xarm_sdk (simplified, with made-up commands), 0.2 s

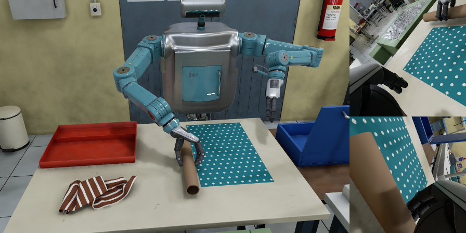R 667 -127 43, 43 -1 -90, 2 100 -1, 39, tips 15 17 124, 22 71 125, 4 71 125. L 477 226 133, 0 0 -100, -95 31 0, 96, tips 15 12 123, 21 -106 124, 4 -106 125. Base. Camera 1539 -237 685, -89 6 -46, 8 100 -2
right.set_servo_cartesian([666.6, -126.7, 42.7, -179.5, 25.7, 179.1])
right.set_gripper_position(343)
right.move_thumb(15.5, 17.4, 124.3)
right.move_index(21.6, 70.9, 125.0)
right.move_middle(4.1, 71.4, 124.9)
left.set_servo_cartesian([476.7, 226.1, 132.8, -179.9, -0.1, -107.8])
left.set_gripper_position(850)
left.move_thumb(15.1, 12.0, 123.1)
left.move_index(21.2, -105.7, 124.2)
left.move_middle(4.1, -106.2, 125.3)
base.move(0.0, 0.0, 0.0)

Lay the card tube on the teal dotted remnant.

right.set_servo_cartesian([646.6, -110.4, 62.2, -179.5, 25.7, 171.1])
right.set_gripper_position(211)
right.move_thumb(16.2, 29.8, 122.5)
right.move_index(21.2, 63.2, 123.2)
right.move_middle(4.2, 67.1, 123.8)
left.set_servo_cartesian([476.5, 226.3, 132.9, -179.9, -0.1, -107.8])
